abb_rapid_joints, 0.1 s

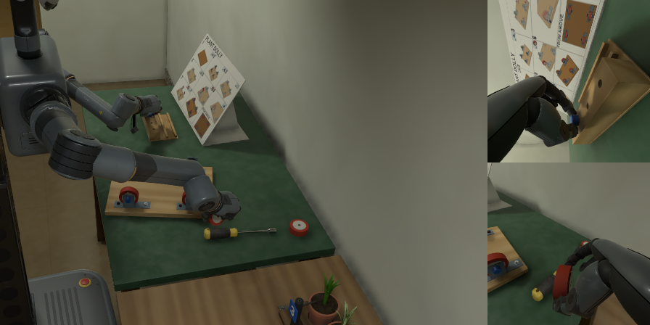R joints 28 108 -53 118 123 -21 -3, 489 -369 945, -6 37 -93, 98 17 1, 33, tips 17 13 124, 27 80 125, 6 45 63, -14 43 56. L joints 1 57 -47 117 -26 -87 57, 465 357 858, 8 71 -70, -97 -10 -21, 2, tips 15 -33 123, 25 -59 124, 6 -44 67, -13 -40 59. Torso joints 684. Base. Camera 20 -1522 2022, 34 74 -58, 93 -36 9
T_ROB_R: MoveAbsJ [28.1,108.3,-52.6,118.0,123.3,-21.1,-2.8], vmax, fine, tool0;
T_ROB_R: g_MoveTo 33.3;
T_ROB_R: Set_thumb [17.3,12.6,123.8];
T_ROB_R: Set_index [26.6,79.9,124.7];
T_ROB_R: Set_middle [5.6,44.8,63.4];
T_ROB_R: Set_ring [-13.5,42.5,56.3];
T_ROB_L: MoveAbsJ [1.5,56.7,-47.2,116.9,-26.4,-86.9,57.5], vmax, fine, tool0;
T_ROB_L: g_MoveTo 2.4;
T_ROB_L: Set_thumb [15.1,-32.6,123.3];
T_ROB_L: Set_index [24.6,-59.0,124.3];
T_ROB_L: Set_middle [5.6,-44.0,66.8];
T_ROB_L: Set_ring [-13.3,-40.5,59.2];
Set_torso [684.2];
Set_base [0.0,0.0,0.0];

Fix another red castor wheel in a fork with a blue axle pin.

T_ROB_R: MoveAbsJ [28.1,108.4,-52.6,118.1,123.3,-21.1,-2.8], vmax, fine, tool0;
T_ROB_R: g_MoveTo 18.0;
T_ROB_R: Set_thumb [24.4,56.9,109.7];
T_ROB_R: Set_index [22.5,36.5,108.8];
T_ROB_R: Set_ring [-13.4,42.6,56.2];
T_ROB_L: MoveAbsJ [1.4,57.2,-46.5,118.2,-25.7,-87.6,56.6], vmax, fine, tool0;
T_ROB_L: g_MoveTo 0.0;
T_ROB_L: Set_thumb [19.1,-49.6,118.3];
T_ROB_L: Set_index [23.6,-44.6,118.4];
T_ROB_L: Set_middle [5.6,-44.0,64.9];
T_ROB_L: Set_ring [-13.3,-41.4,57.2];
Set_base [-0.1,0.0,0.0];
